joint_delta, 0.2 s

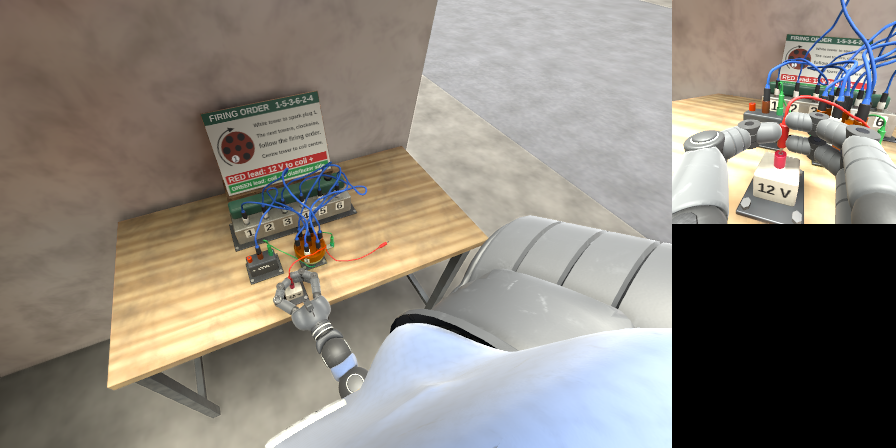R joints -27 20 -27 114 39 6 96, 563 -228 98, 100 -10 2, -10 -99 5, 4, tips 0 -14 158, 15 11 160, -15 13 160. Torso joints 938. Base. Head -38 50. Camera 111 -54 900, 51 -40 -77, -62 -78 0

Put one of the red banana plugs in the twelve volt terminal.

R499499500497500502501496t500502498i500499499m500498499 B500500500
